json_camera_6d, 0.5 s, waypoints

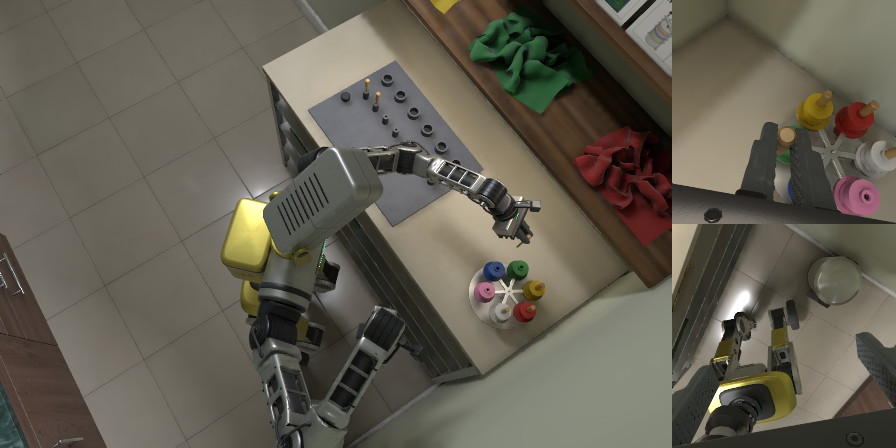R 86 258 1174, -1 32 95, -23 92 -32, 110. L 529 35 1491, 63 55 55, -48 83 -28, 12. Base. Camera 1666, 1 -32 -95
{"right": {"position": [0.086, 0.258, 1.174], "rotation": [0.972, 0.225, -0.067, -0.235, 0.919, -0.317], "gripper": 0.110}, "left": {"position": [0.529, 0.035, 1.491], "rotation": [0.614, 0.089, -0.784, -0.481, 0.830, -0.283], "gripper": 0.012}, "base": [0.000, 0.000, 0.000]}

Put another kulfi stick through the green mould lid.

{"right": {"position": [0.086, 0.258, 1.174], "rotation": [0.972, 0.225, -0.067, -0.235, 0.919, -0.317], "gripper": 0.110}, "left": {"position": [0.553, 0.096, 1.517], "rotation": [0.614, 0.089, -0.784, -0.482, 0.829, -0.283], "gripper": 0.000}, "base": [0.000, 0.000, 0.000]}
